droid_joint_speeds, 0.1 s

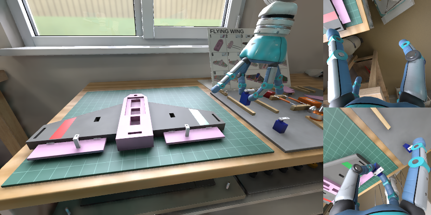R joints 97 96 -109 128 -84 62 64, 348 -375 105, 2 7 -100, -95 31 0, 20, tips 0 -16 123, 90 0 113, 0 17 124, -90 0 114. L joints 92 73 -77 119 -77 86 -102, 401 255 196, 1 1 -100, -97 -23 -1, 122, tips 0 68 123, 93 0 111, 0 -68 123, -96 0 109. Torso joints 410. Base. Head -26 28. Camera 159 -41 231, 79 -40 -46, -45 -90 0

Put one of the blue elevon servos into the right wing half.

[-0.02, -0.84, 0.24, -0.35, 0.10, -0.04, 0.51, 0.96, 0.000, 0.000, 0.000, 0.000, 0.000, 0.000, 0.000, 0.000, 0.000, 0.000, 0.000, 0.000, 0.01, -0.01, 0.00, 0.00, 0.00, 0.00, 0.01, 0.04, 0.000, 0.000, 0.000, 0.000, 0.000, 0.000, 0.000, 0.000, 0.000, 0.000, 0.000, 0.000, 0.000, 0.000, 0.000, 0.00, 0.00, 0.00]
